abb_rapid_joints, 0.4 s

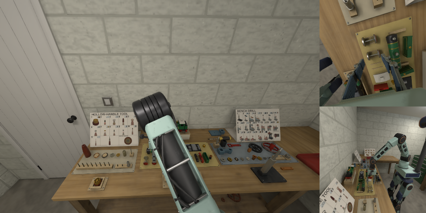R joints -35 45 -22 99 24 41 90, 519 156 81, 1 0 -100, 100 0 1, 62. Torso joints 452. Base. Camera 11 133 759, 88 -3 -48, -3 -100 0
MoveAbsJ [-34.5,44.6,-22.5,99.3,23.8,40.7,89.6], vmax, fine, tool0;
g_MoveTo 61.7;
Set_torso [451.5];
Set_base [0.0,0.0,0.0];

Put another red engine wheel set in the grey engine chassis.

MoveAbsJ [-34.2,45.4,-21.8,99.1,24.4,39.6,89.3], vmax, fine, tool0;
Set_base [0.1,0.1,0.0];
